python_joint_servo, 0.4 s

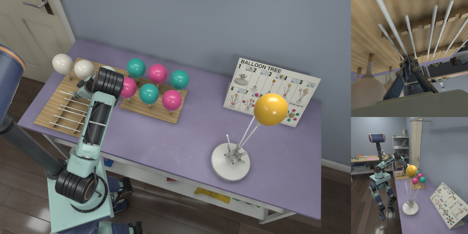R joints -50 55 32 100 39 23 67, 18 590 64, -54 39 -75, -57 -82 -1, 5. Torso joints 377. Base. Camera 244 -297 1225, 19 45 -87, 95 -31 5
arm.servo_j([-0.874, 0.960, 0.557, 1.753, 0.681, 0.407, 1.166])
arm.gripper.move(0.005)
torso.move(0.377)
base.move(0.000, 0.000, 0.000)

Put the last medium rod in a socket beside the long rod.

arm.servo_j([-0.802, 0.705, 0.512, 1.950, 0.623, 0.456, 1.158])
arm.gripper.move(0.000)
